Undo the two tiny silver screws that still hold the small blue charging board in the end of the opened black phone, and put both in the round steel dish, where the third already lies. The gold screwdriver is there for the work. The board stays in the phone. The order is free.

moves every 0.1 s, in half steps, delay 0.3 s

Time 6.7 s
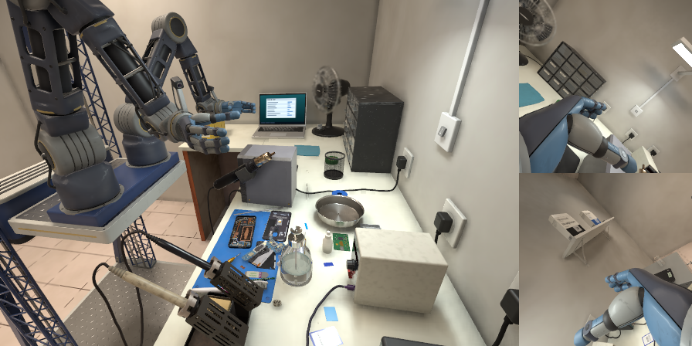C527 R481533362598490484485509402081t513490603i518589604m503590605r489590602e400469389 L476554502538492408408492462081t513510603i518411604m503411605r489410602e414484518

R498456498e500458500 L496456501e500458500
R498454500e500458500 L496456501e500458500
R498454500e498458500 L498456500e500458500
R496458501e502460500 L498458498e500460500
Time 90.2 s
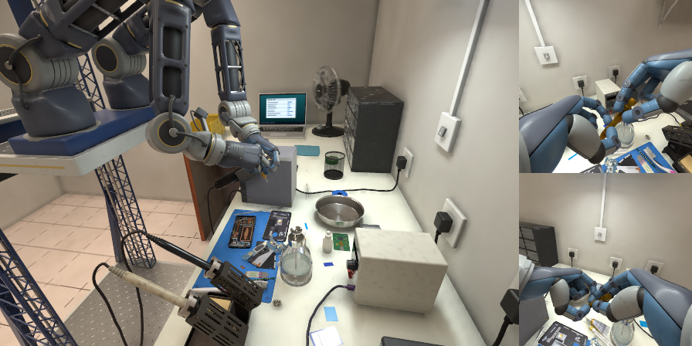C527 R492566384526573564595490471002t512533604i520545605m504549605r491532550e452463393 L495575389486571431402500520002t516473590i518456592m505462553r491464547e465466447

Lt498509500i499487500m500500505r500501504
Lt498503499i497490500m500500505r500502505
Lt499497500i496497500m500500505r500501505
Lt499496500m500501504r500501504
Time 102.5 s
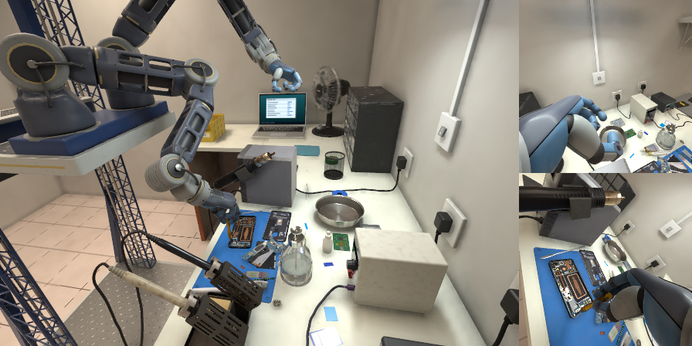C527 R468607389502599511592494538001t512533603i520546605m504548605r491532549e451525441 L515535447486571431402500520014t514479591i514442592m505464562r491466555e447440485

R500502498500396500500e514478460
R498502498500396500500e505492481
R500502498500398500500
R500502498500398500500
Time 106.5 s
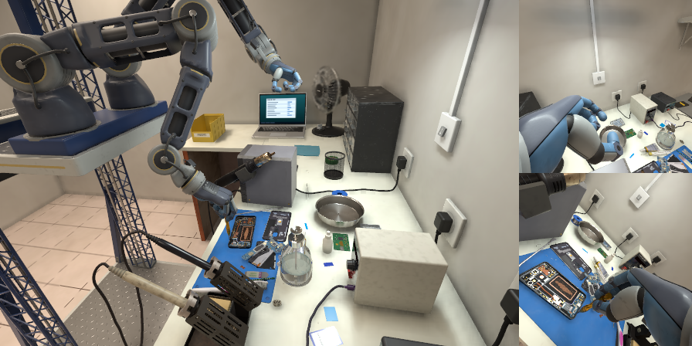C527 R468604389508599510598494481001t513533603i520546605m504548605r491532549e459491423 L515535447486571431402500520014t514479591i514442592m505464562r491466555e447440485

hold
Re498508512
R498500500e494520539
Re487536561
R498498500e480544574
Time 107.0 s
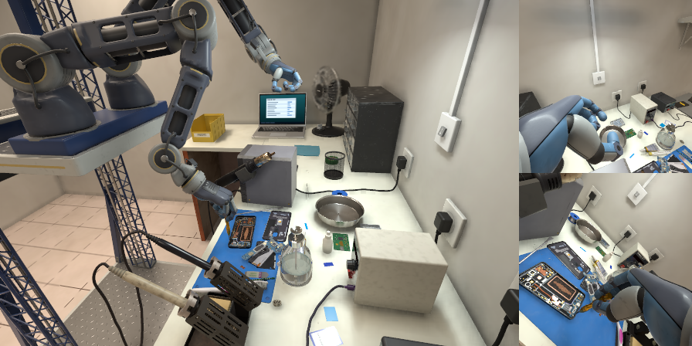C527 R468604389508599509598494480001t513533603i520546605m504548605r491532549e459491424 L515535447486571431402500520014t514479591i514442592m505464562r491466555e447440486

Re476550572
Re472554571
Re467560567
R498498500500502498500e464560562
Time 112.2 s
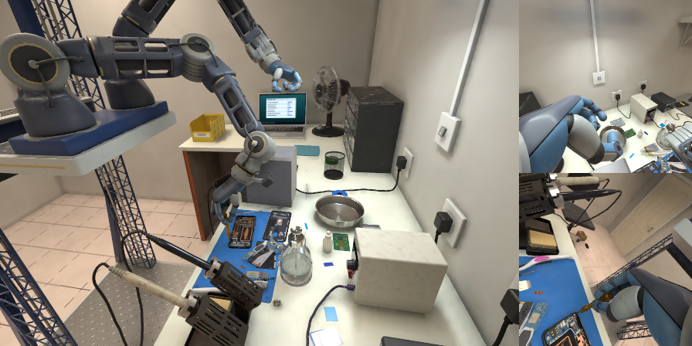C527 R469607388497599489405494469001t513533603i520546605m504548605r491532549e451508447 L515535447486571431402500520014t514479591i514442592m505464562r491466555e447440486

R498502500
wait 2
R498498498
R498494500
hold
R496496501
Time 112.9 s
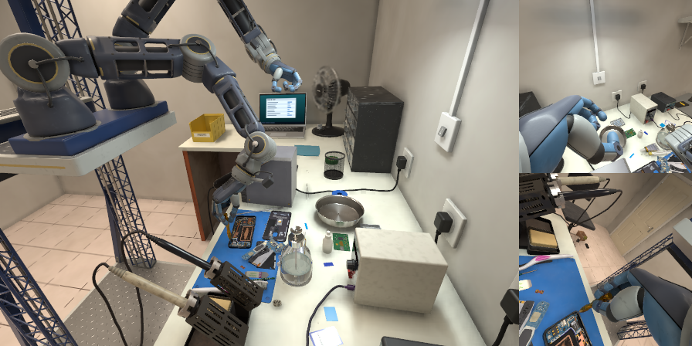C527 R469607388497599489405494469001t513533603i520546605m504548605r491532549e451508447 L515535447486571431402500520014t514479591i514442592m505464562r491466555e447440486

R496500499
R498502500
R498504500
hold
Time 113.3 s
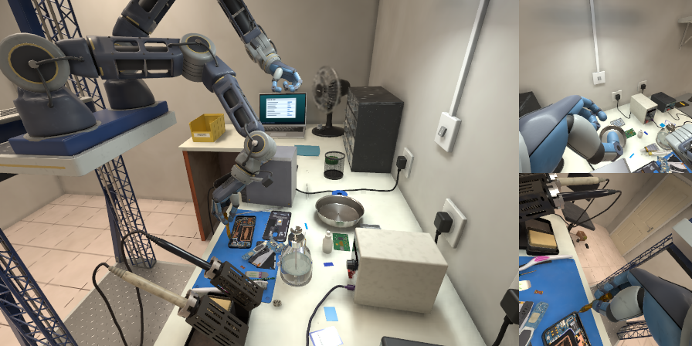C527 R469607388497599489405494469001t513533603i520546605m504548605r491532549e451508447 L515535447486571431402500520014t514479591i514442592m505464562r491466555e447440486

hold
R498502500500484500500
R498502500500464500500
R498500500500444500500
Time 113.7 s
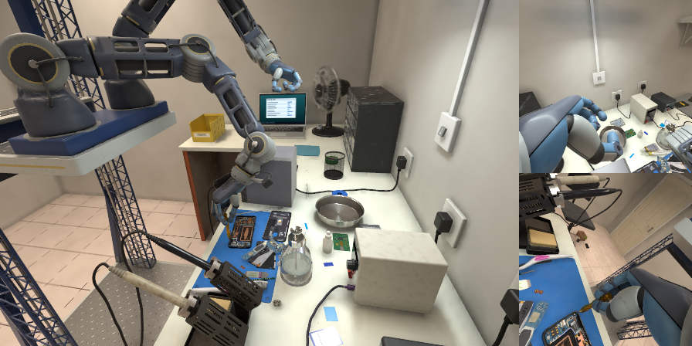C527 R469607388497599489405494469001t513533603i520546605m504548605r491532549e451508447 L515535447486571431402500520014t514479591i514442592m505464562r491466555e447440486

R496500501500426500500
R496502503500412500500
R496502503500402500500
R496500501500398500500
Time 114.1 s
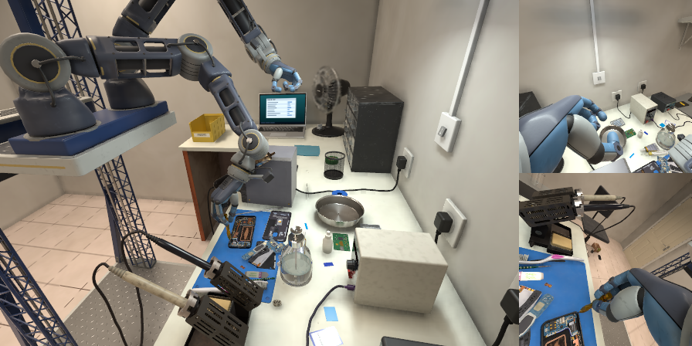C527 R469607388501599489419494441001t513533603i520546605m504548605r491532549e448508452 L515535447486571431402500520014t514479591i514442592m505464562r491466555e447440486

R496500501500398500500
R496502501500398500500
R496500499500398498500
R496500499500398498500e523500475
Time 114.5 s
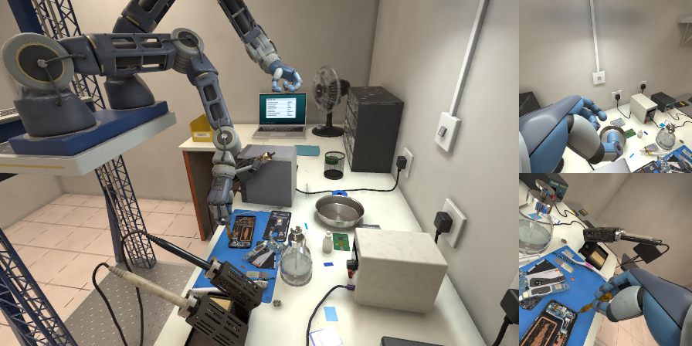C527 R469607388508599492479494402001t513533603i520546605m504548605r491532549e439503463 L515535447486571431402500520014t514479591i514442592m505464562r491466555e447440486

R496502501500398500500
R494502501500400500500
R496500499500400500500e521570467
R496502499502398500500
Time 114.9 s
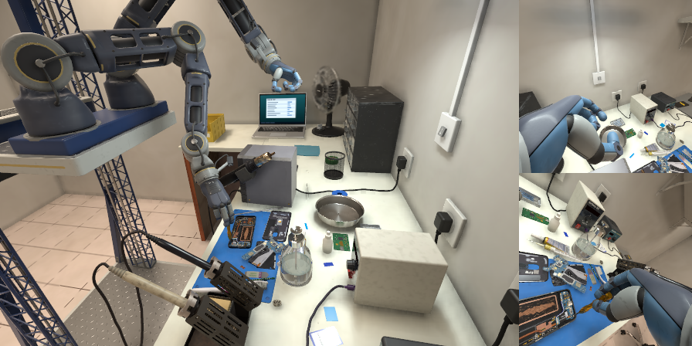C527 R469607389511599499552494415001t513533603i520546605m504548604r491532549e441499461 L515535447486571431402500520014t514479591i514442592m505464562r491466555e447440486

R496502499502398500500e520590457
R495502497500400500500
R496502499500398500500
R498502498502398502500e528546427
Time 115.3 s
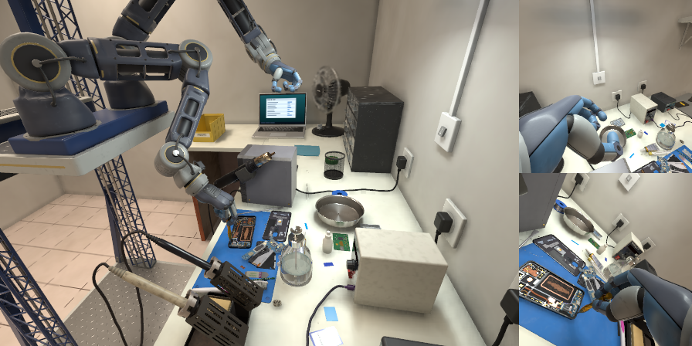C527 R469607389508599508598494482001t513533603i520546605m504548604r491532549e447516452 L515535447486571431402500520014t514479591i514442592m505464562r491466555e447440486

R497502496502398502500e543500409
R499502496502400500500e545472409
R500500498502400500500e539458418
R500500498500398500500t498513495e530454429
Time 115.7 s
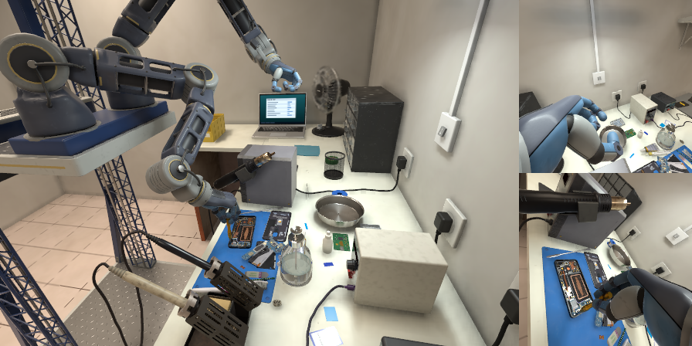C527 R468607389500599511584494554000t515534603i520546605m503548604r491532549e453525438 L515535447486571431402500520014t514479591i514442592m505464562r491466555e447440486

R499500496500398500500e517472453
R499500496500398500500e507492477
R500500498498398500500
R500500500498400500500e496510513
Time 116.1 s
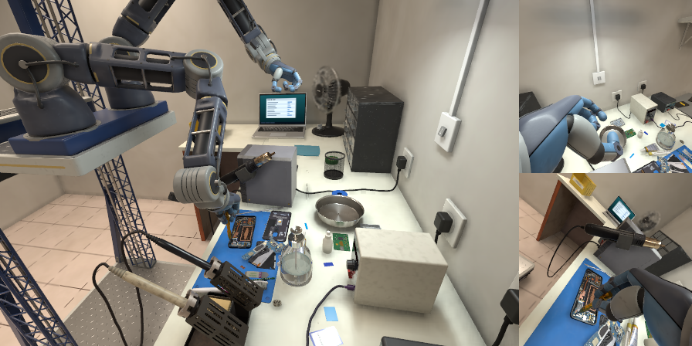C527 R468607389493599509524493597000t515535603i520546605m503548604r491532549e459517424 L515535447486571431402500520014t514479591i514442592m505464562r491466555e447440486

R500500502500400500500e493504523
R500500500500400500500
R500500500498402500500
R500500502498412500500
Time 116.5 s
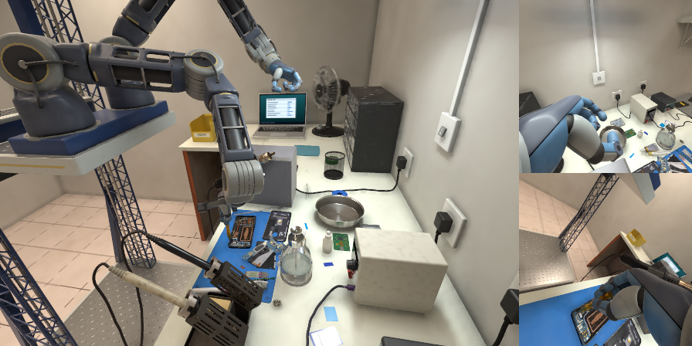C527 R468607388489599502459494591000t514534603i520546605m503548605r491532549e459518425 L515535447486571431402500520014t514479591i514442592m505464562r491466555e447440486

R498500502500426500500e473524554
R498500500500444500500
R498500500498462500500
R500500500498480498500
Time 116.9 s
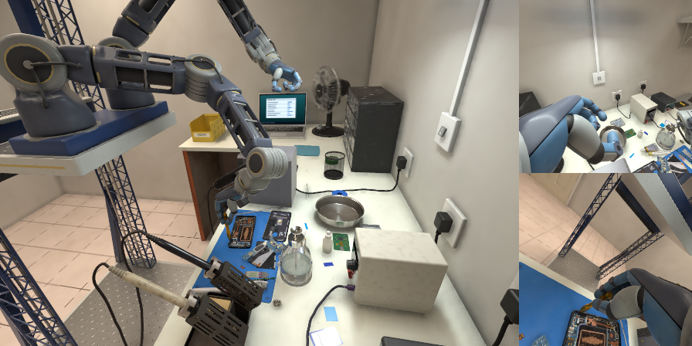C527 R469607388491599495408493538000t514534603i520546605m503548605r491532549e454522437 L515535447486571431402500520014t514479591i514442592m505464562r491466555e447440486

hold
hold
R498498500
R498494500
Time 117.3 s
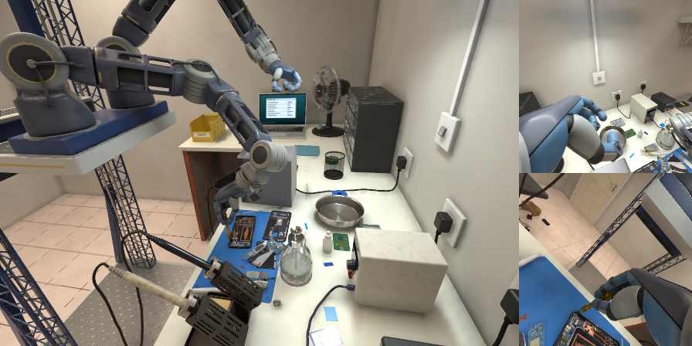C527 R469607388492599492402494520000t514534603i520546605m503548605r491532549e451523442 L515535447486571431402500520014t514479591i514442592m505464562r491466555e447440486

R498490500
R498488500
R498490500
R498492500500502500500
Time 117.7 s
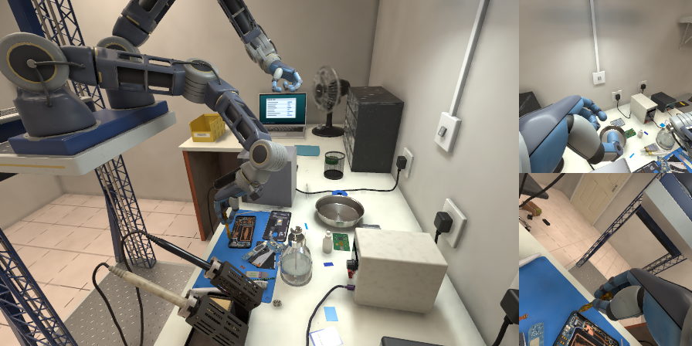C527 R469607388492599492402494520000t514535603i520546605m503548605r491532549e451523442 L515535447486571431402500520014t514479591i514442592m505464562r491466555e447440486

R502494498500518500500
R505496495500540500500
R505498495502564500500
R505498495502584500500e527484435
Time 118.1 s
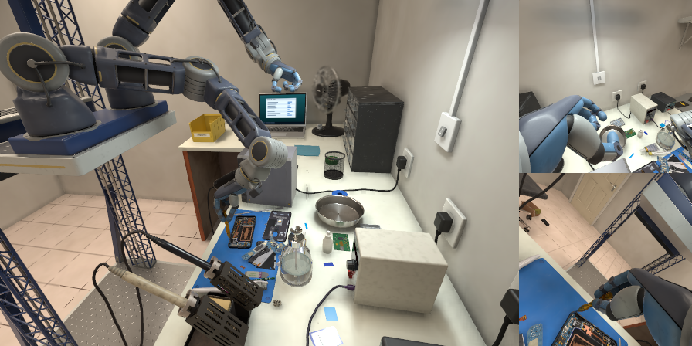C527 R469605388492599492404494526000t514535603i520546605m503548605r491532549e452521441 L515535447486571431402500520014t514479591i514442592m505464562r491466555e447440486

R505498495500602500500
R505498495500612500500
R505496495502614498500e517466447
R503498495502614498500
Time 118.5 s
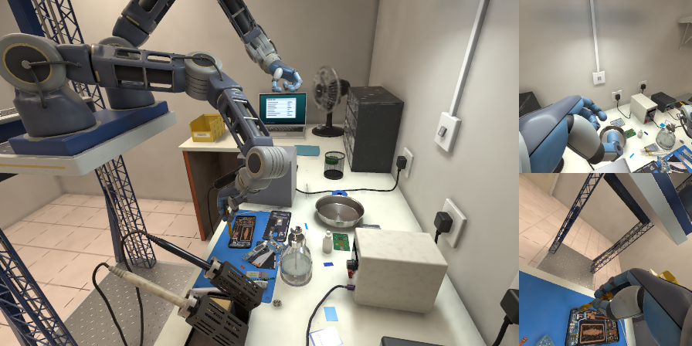C527 R470605388489599498428494569000t514535603i520546605m503548605r491532549e457519431 L515536447486571431402500520014t514479591i514442592m505464562r491466555e447440486

R504498497500614500500e508462473
R504498497500614500500
R504498499500614500500e503456492
R506498497500616500500
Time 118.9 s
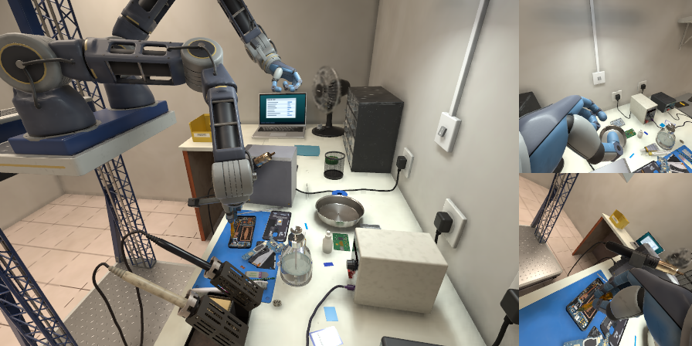C527 R472605387492599508516494599000t514535603i520546605m503548605r491532549e461510418 L515535447486571431402500520014t514479591i514442592m505464562r491466555e447440486

R506496499500614498500e497452508
R506496499500614498500e493458523
R506498499500614500500
R508498499500614500500e485460549
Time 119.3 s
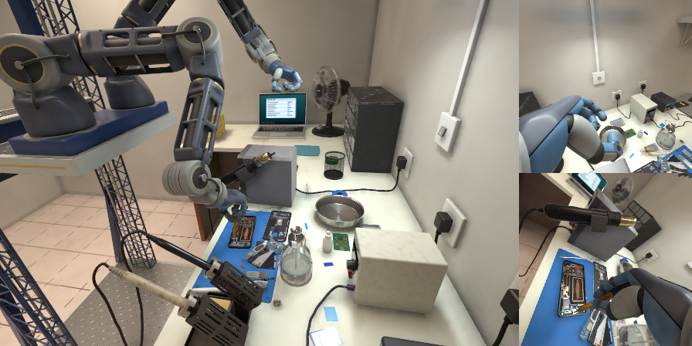C527 R474605387501599511586494551000t514535603i520546605m503548605r491532549e461499417 L515535447486571431402500520014t514479591i514442592m505464562r491466555e447440486

R508498499498614500500
R508498499498614500500
R510498499498610498500
R510498499498602498500e463496592
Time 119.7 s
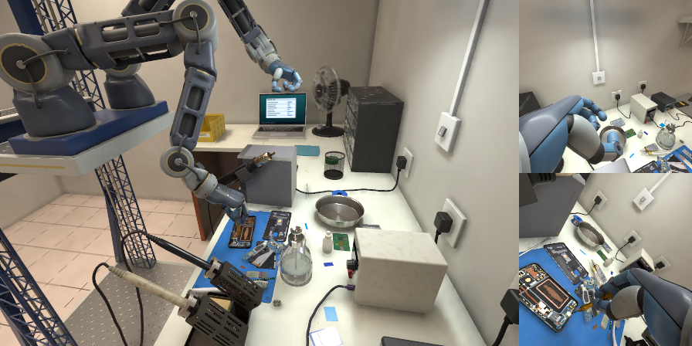C527 R476605386508599507595494468000t514535603i520546605m503548605r491532549e458490427 L515535447486571431402500520014t514479591i514442592m505464562r491466555e447440486

R508498501498588500500
R508498501498574500500
R508498501500566500500
R510498503502564500500e427610614
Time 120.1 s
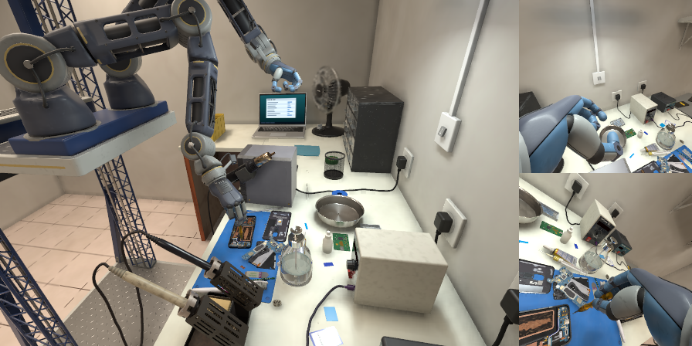C527 R477605385511599498546494411000t514535603i520546605m503548605r491532549e451488444 L515535447486571431402500520014t514479591i514442592m505464562r491466555e447440486

R513498504500568500500e442610575
R510496501498576500500e472584528
R507496495498584500500e506562487
R505498495500598500500
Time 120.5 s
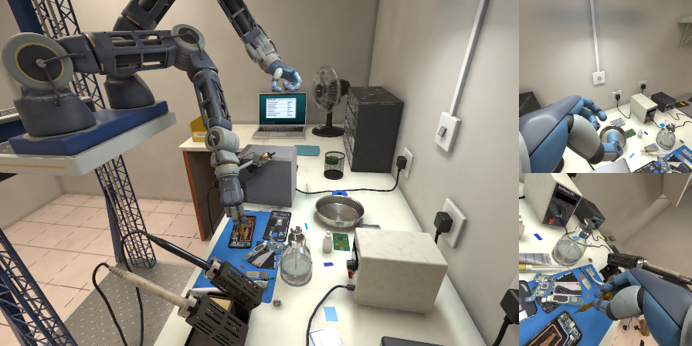C527 R479605386509599496504495400000t514535603i520546605m503548605r491532549e441501461 L515535447486571431402500520014t514479591i514442592m505464562r491466555e447440486

R505498495500606500500
R501496496500598502500
R499498496500582502500
R498498498500562500500
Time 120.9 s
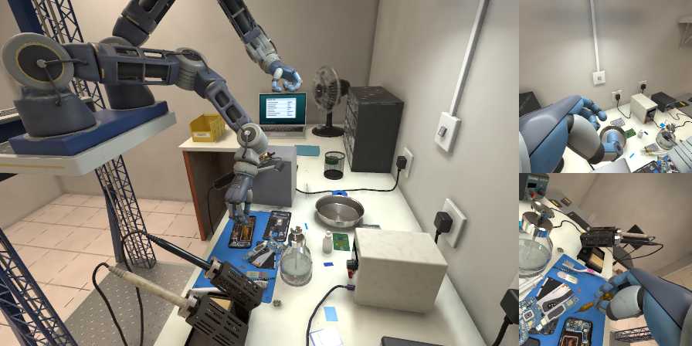C527 R481605385503599490433494426000t514535603i520546605m503548605r491532549e443517457 L515535447486571431402500520014t514479591i514442592m505464562r491466555e447440486

R498498498502542500500
R498498500502522500500
hold
hold
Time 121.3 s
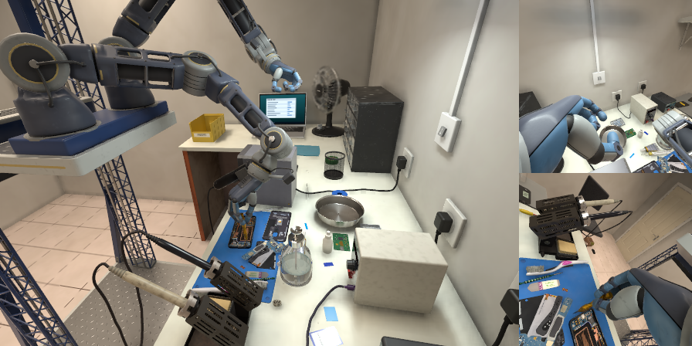C527 R481605384498599489407494463000t514535603i520546605m503548605r491532549e450518446 L515535447486571431402500520014t514479591i514442592m505464562r491466555e447440486

R501498506502498502500
R504500512503498506500
R504506514503500506500
R502514512505500503500
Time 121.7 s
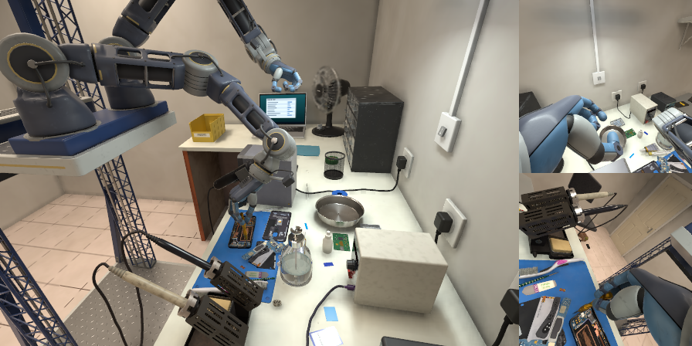C527 R481605385496599490405493469000t514535603i520546605m503548605r491532549e452518443 L515535447486571431402500520014t514479591i514442592m505464562r491466555e447440486

R501512506502500502500
hold
hold
R498498500
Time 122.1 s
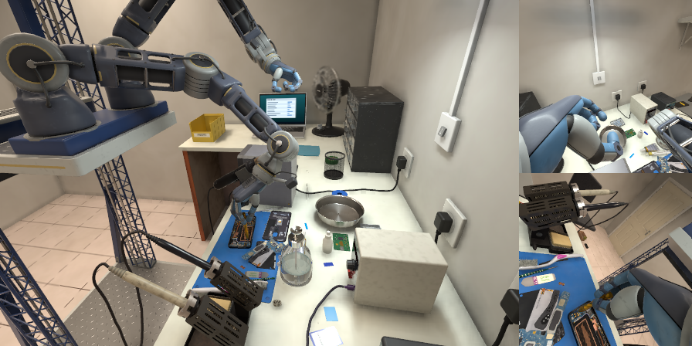C527 R482607387493599492406491468000t514535603i520546605m503548605r491532549e453520441 L515535447486571431402500520014t514479591i514442592m505464562r491466555e447440486

hold
hold
R496498501
R494498503
hold
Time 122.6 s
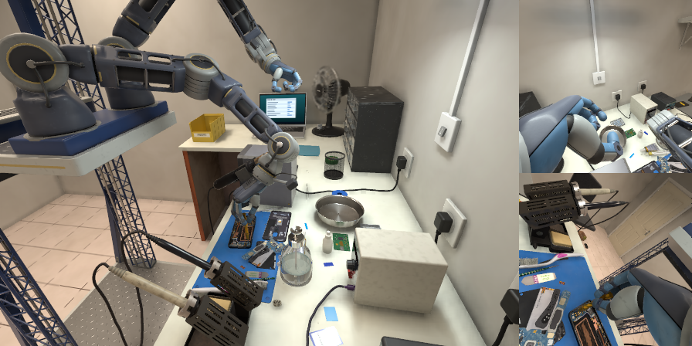C527 R482607387493599492406491468000t514535603i520546605m503548605r491532549e453520441 L515535447486571431402500520014t514479591i514442592m505464562r491466555e447440486

hold
R498498500
hold
hold
R496498503
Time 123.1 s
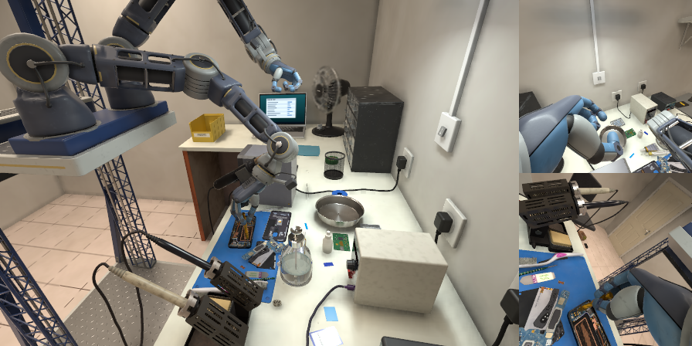C527 R481607388493599492406491468000t514535603i520546605m503548605r491532549e452520442 L515535447486571431402500520014t514479591i514442592m505464562r491466555e447440486

hold
R496500503
hold
R498502500
R498504498
hold
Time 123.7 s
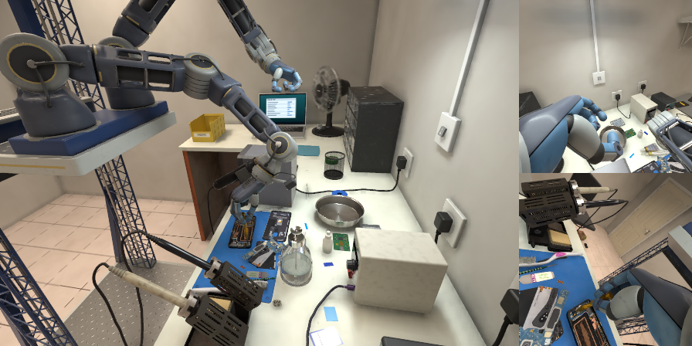C527 R481607388493599492406491469000t514535603i520546605m503548605r491532549e452520442 L515535447486571431402500520014t514479591i514442592m505464562r491466555e447440486

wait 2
R498498500
R498496500
R498496500
R498496498
R500498498
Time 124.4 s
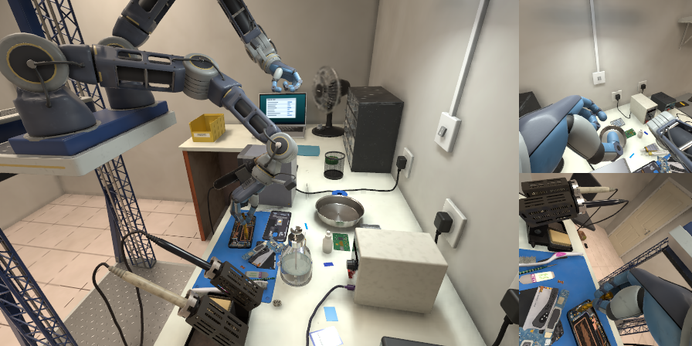C527 R481607388493599492406491469000t514535603i520546605m503548605r491532549e452520442 L515535447486571431402500520014t514479591i514442592m505464562r491466555e447440486

R500500498
R498502500
R498502500
R498502500
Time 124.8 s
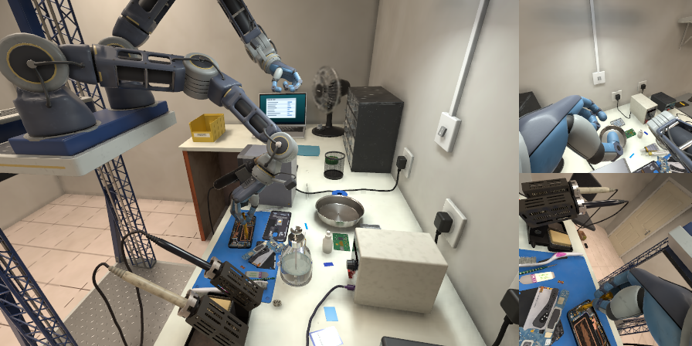C527 R481607388493599492406491468000t514535603i520546605m503548605r491532549e452520442 L515535447486571431402500520014t514479591i514442592m505464562r491466555e447440486

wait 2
R498498500
R498496500
R496496501e497504505
hold
R498498500
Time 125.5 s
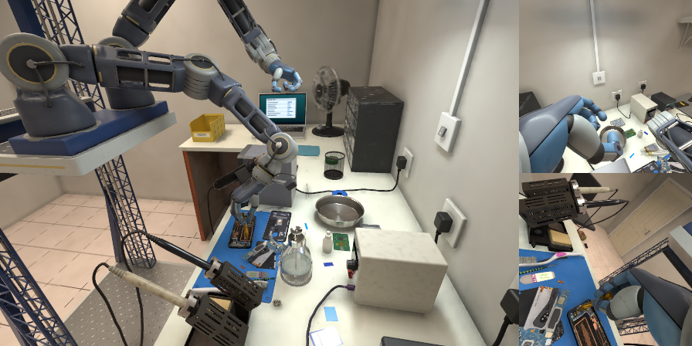C527 R481607388493599492406491469000t514535603i520546605m503548605r491532549e452520442 L515535447486571431402500520014t514479591i514442592m505464562r491466555e447440486

R500500500
R498502500
R498502498
hold
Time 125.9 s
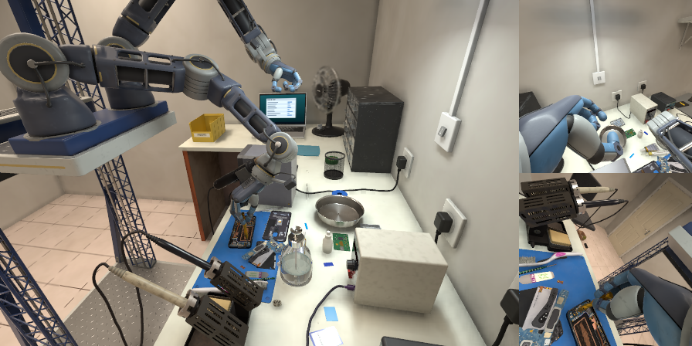C527 R481607388493599492406491469000t514535603i520546605m503548605r491532549e452520442 L515535447486571431402500520014t514479591i514442592m505464562r491466555e447440486

R498502500
hold
hold
R498498498
R498496498
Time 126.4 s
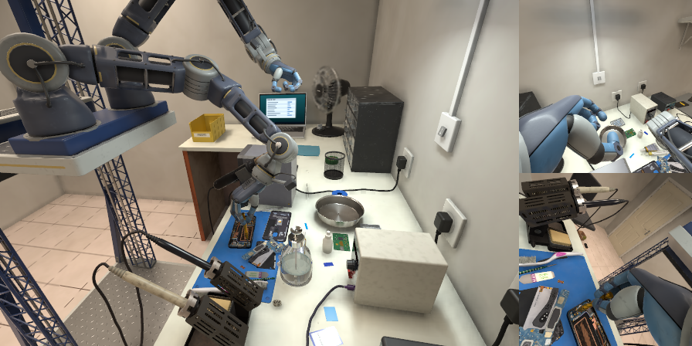C527 R481608388493599492406491469000t514535603i520546605m503548605r491532549e452521442 L515535447486571431402500520014t514479591i514442592m505464562r491466555e447440486

hold
R498496500
R498498500
R498500500
R498502498
R498502498
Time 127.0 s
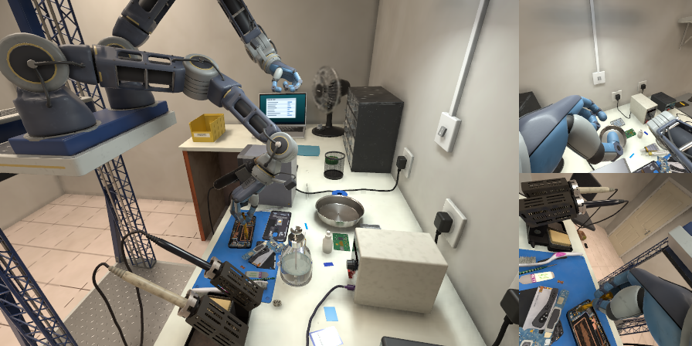C527 R481607388493599492406491469000t514535603i520546605m503548605r491532549e452520442 L515535447486571431402500520014t514479591i514442592m505464562r491466555e447440486

R498502500
hold
hold
hold
R498498500
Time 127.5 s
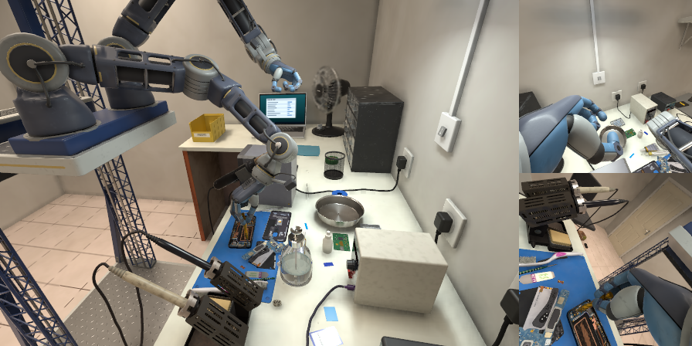C527 R481607388493599492406491469000t514535603i520546605m503548605r491532549e452520442 L515535447486571431402500520014t514479591i514442592m505464562r491466555e447440486

R498496500
R498496498
hold
hold
R500500500
R500502500
R498504500
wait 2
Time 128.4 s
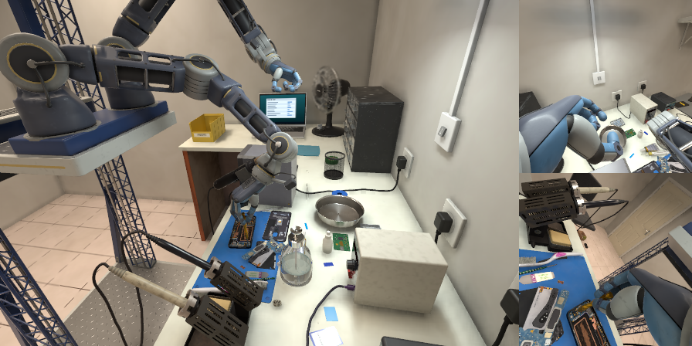C527 R481607388493599492406491468000t514535603i520546605m503548605r491532549e452520442 L515535447486571431402500520014t514479591i514442592m505464562r491466555e447440486

R498498498
R498496498
hold
R498496500
R498498500
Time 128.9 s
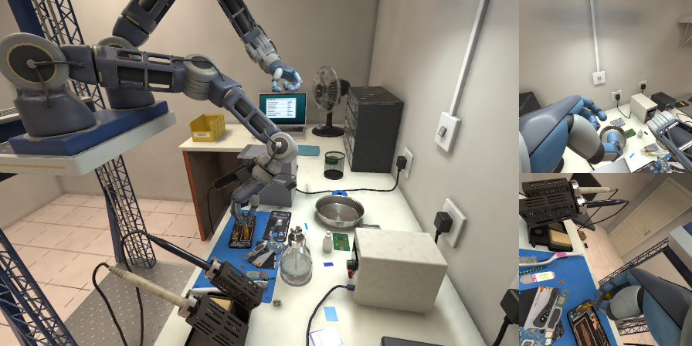C527 R481607388493599492406491469000t514535603i520546605m503548605r491532549e452520442 L515536447486571431402500520014t514479591i514442592m505464562r491466555e447440486

R498500500
R498502498
R498502498
R498502500
hold
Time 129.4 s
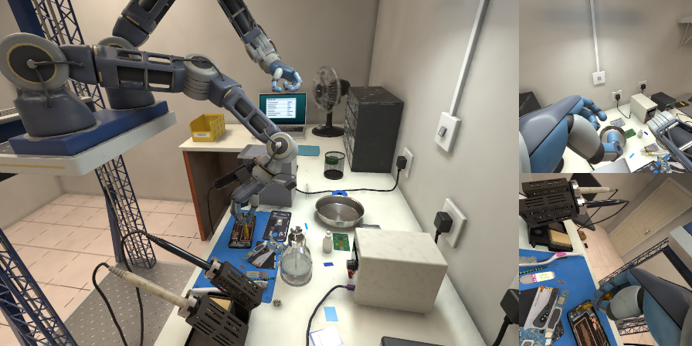C527 R481608388493599492406491469000t514535603i520546605m503548605r491532549e452520442 L515535447486571431402500520014t514479591i514442592m505464562r491466555e447440486

hold
R498502500500484500500
R496502501500464500500
R496502501502442500500
R496502501502426500500e456502571
R496502501500412500500
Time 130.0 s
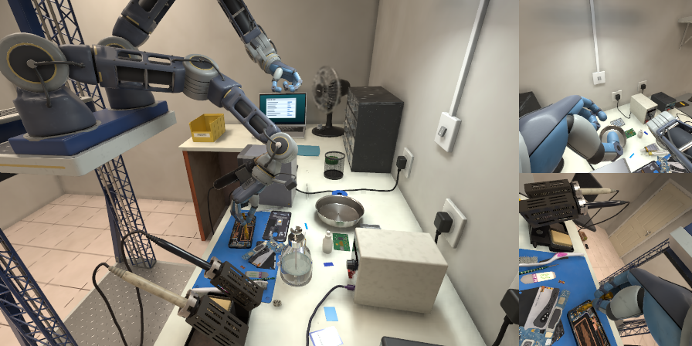C527 R481608388493599492407491464000t514535603i520546605m503548605r491532549e451520443 L515535447486571431402500520014t514479591i514442592m505464562r491466555e447440486

R496502501498402498500
R496502501500398498500
R494502499500400500500
R494502499500408500500
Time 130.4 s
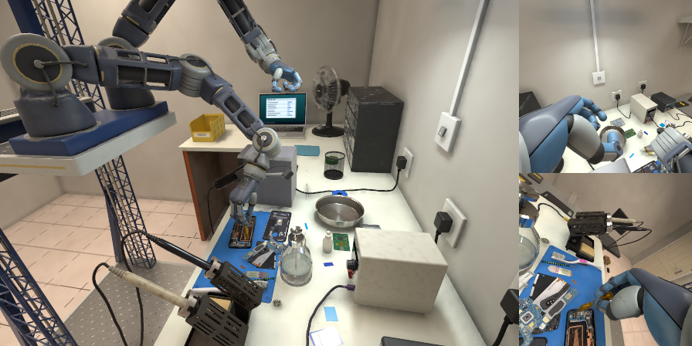C527 R481608388499600490444491417000t514535603i520546605m503548605r491532549e440519461 L515535447486571431402500520014t514479591i514442592m505464562r491466555e447440486

R494500499498416500500
R495500497498420500500
R497500496500422500500e569418405
R498500498500422498500
